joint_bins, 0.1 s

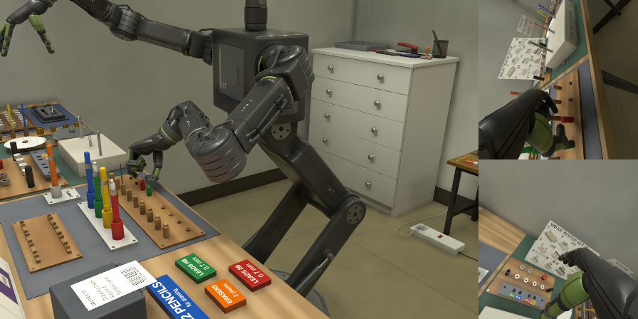R joints 106 37 -72 74 -108 90 -146, 606 -233 355, 0 0 -100, 100 0 0, 96, tips 15 -12 123, 21 106 124, 4 106 125, -13 107 122, -28 104 102. L joints 63 30 -93 131 13 -87 44, 390 34 30, 39 27 -88, -66 75 -7, 13, tips 18 -27 107, 18 -66 108, 6 -44 74, -10 -40 66, -21 -39 60. Torso joints 378. Base. Camera 629 1128 505, -41 -84 -36, -90 44 0

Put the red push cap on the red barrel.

128 128 128 128 128 128 128 255 128 128 128 128 128 128 128 128 128 128 128 128 128 128 128 128 128 128 128 128 128 128 34 128 128 128 128 128 128 128 128 128 128 128 128 128 128 128 128 128 128 128
